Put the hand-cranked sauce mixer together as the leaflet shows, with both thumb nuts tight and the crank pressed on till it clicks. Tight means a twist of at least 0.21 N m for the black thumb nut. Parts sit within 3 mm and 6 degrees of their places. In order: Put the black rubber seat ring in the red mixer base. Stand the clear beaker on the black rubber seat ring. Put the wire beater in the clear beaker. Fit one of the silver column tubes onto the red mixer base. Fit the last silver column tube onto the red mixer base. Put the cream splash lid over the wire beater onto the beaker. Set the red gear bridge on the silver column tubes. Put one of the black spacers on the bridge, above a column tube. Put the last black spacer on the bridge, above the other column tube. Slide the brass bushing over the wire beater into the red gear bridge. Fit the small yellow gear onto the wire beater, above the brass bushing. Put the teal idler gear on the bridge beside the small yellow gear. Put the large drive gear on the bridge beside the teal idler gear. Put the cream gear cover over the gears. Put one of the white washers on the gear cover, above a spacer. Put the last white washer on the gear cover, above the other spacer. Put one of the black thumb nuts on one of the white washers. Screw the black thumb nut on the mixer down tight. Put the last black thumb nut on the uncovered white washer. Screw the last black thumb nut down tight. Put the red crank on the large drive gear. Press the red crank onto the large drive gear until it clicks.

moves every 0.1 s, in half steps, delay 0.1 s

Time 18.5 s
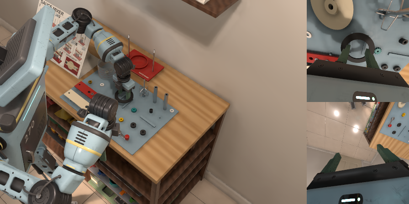C550 R473768415500600501515499599110e438747355 L479849545500600500574500433045e425771593

L509418539500488500500
L515446565500482502500
L520474588500478502500
L523492598500476500500
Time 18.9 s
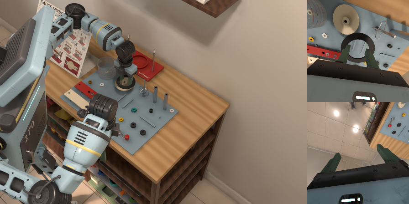C550 R473768415500600501515499599110e438747355 L482833556499600500581500442045e418767596

L526504601500476500500
L526514599500478500500
L523520598500478500500
L523524598502476500500
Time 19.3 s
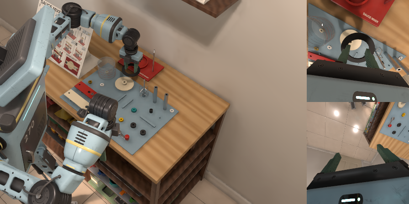C550 R473768415500600501515499599110e438747355 L488836581499600499591501459045e414767598

L523526598502476500500
L523530596502478500500e521500491
L523534592502478498500
L520536574502480498500
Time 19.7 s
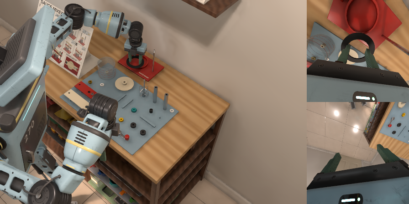C550 R473768415500600501515499599110e438746355 L493842602499600500597501476045e418768596

L513540553500484500500
L510530527500490500500
L503520510
L500510502
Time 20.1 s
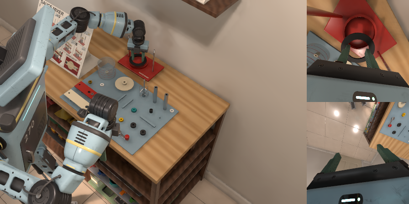C550 R473768415500600501515499599110e438746355 L495848609499600499599501484045e422770594

L500504500
hold
hold
hold
L502512514
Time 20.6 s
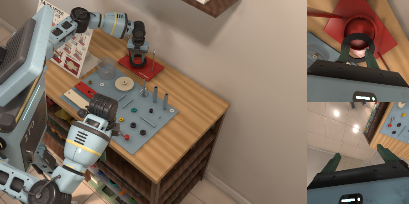C550 R473768415500600501515499599110e438746355 L494849609499600500599501484045e423771594

L504524528502500500500
L504530532
L504526530
L503520524
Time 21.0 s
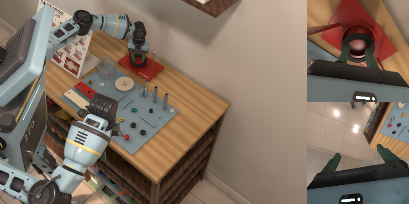C550 R473768415500600501515499599110e438746355 L495854615499600500599501484045e426773592

L502514512
L501510506
L500508502
L500510500
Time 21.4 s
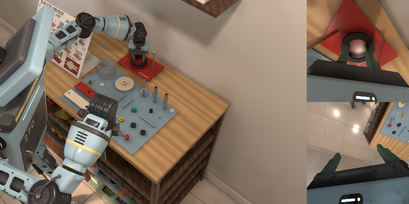C550 R473768415500600501515499599110e438746355 L495857617499600500599501484045e429775590

L500510500
hold
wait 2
L500500500
hold
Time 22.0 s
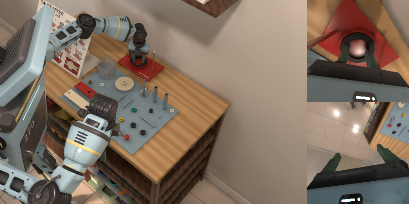C550 R473768415500600501515499599110e438746355 L495859617499600500599501484045e429776590

L500508500
L500514500
hold
hold
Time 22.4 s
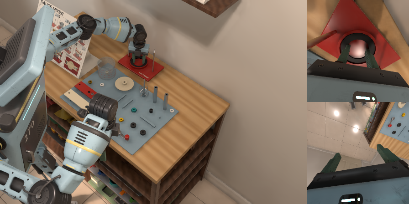C550 R473768415500600501515499599110e438746355 L495861617499600500599501484045e430777589

hold
L500500500500500500490
L500500500500500500490
L500500500500500500490
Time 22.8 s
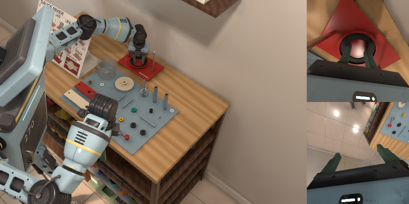C550 R473768415500600501515499599110e438746355 L495861617499600500599501484035e430777589

hold
hold
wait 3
L500480500
L500458498
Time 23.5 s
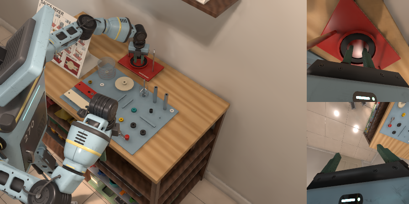C550 R473768415500600501515499599110e438746355 L495861617499600500599501484028e430777589

L498438500e482466517
L498426500
L500420500
L497420496500500500540
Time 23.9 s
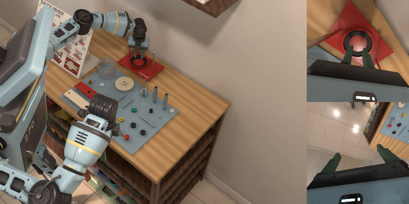C550 R473768415499600501515499599110e438747355 L495848617499600501599501484028e426771592

L476430485504504499540
L454440474508508499540
L437454466512508498540
L426472458512508498540
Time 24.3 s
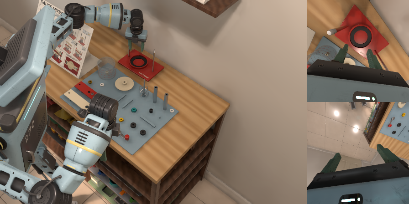C550 R473768415499600501515499599110e438747355 L490832614500600504598500481064e415766598

L417486453512510498532
L412494449512510498500
L408502448512510498500e407512511
L408506448512510496500e408510504
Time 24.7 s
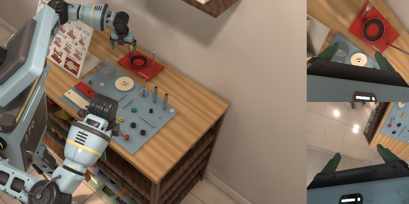C550 R473768415499600501515499599110e438747355 L473828604503599514597501474110e394766603

L417512451512510496500e421506499
L430520461510508499500
L456518472506506499500
L478514485504504499500
